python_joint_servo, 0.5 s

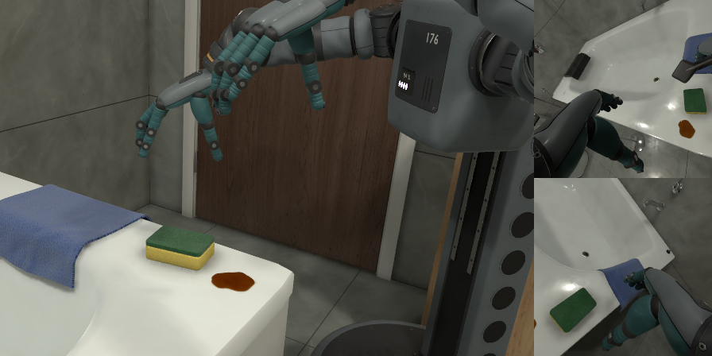R joints 74 32 -71 113 -137 104 -96, 471 -87 707, 0 0 -100, 96 -27 0, 96, tips 15 -12 123, 21 106 124, 4 106 125, -13 107 122, -28 104 102. L joints 107 54 -73 125 80 -97 69, 405 149 847, 0 0 -100, -100 0 0, 96, tips 15 12 123, 21 -106 124, 4 -106 125, -13 -107 122, -28 -104 102. Torso joints 459. Camera 597 723 987, -30 -88 -36, -95 29 7
right.servo_j([1.294, 0.550, -1.232, 1.970, -2.388, 1.820, -1.681])
right.gripper.move(0.096)
right.move_thumb(0.015, -0.012, 0.123)
right.move_index(0.021, 0.106, 0.124)
right.move_middle(0.004, 0.106, 0.125)
right.move_ring(-0.013, 0.107, 0.122)
right.move_little(-0.028, 0.104, 0.102)
left.servo_j([1.865, 0.941, -1.277, 2.178, 1.404, -1.691, 1.196])
left.gripper.move(0.096)
left.move_thumb(0.015, 0.012, 0.123)
left.move_index(0.021, -0.106, 0.124)
left.move_middle(0.004, -0.106, 0.125)
left.move_ring(-0.013, -0.107, 0.122)
left.move_little(-0.028, -0.104, 0.102)
torso.move(0.459)

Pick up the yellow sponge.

right.servo_j([1.392, 0.251, -1.604, 1.663, -2.350, 1.769, -1.196])
left.servo_j([1.867, 0.941, -1.275, 2.176, 1.407, -1.692, 1.194])
